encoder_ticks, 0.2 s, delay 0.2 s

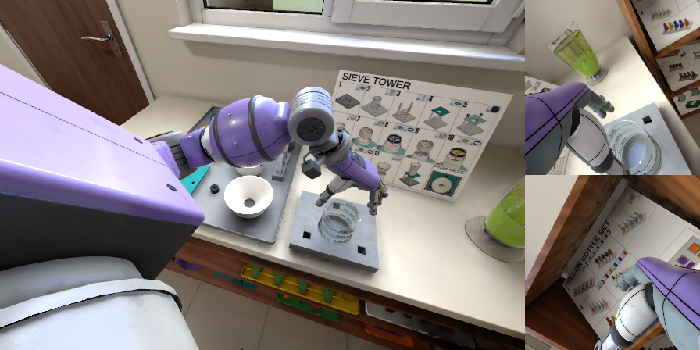R joints -38 16 4 130 66 41 43, 264 -315 94, 98 21 0, 21 -98 0, 96, tips 15 -12 123, 21 106 124, 4 106 125, -13 107 122. L joints 62 51 -31 125 64 -77 4, 454 145 134, 1 0 -100, -68 73 -1, 95, tips 15 8 124, 24 -102 126, 6 -101 125, -10 -40 66. Torso joints 399. Base. Head 50 46. Camera 149 61 499, 45 53 -72, 76 -65 0
1618,2227,2098,3525,2803,2515,2538,96,15,-12,123,21,106,124,4,106,125,-13,107,122,2752,2627,1694,3474,2778,1171,2094,95,15,8,124,24,-102,126,6,-101,125,-10,-40,66,399,0,0,2048,2614,2575

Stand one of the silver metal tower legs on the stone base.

1618,2227,2098,3526,2803,2516,2537,96,15,-12,123,21,106,124,4,106,125,-13,107,122,2757,2679,1739,3447,2860,1171,2036,72,15,-5,124,24,-91,126,6,-89,125,-10,-40,65,399,0,0,2048,2614,2575
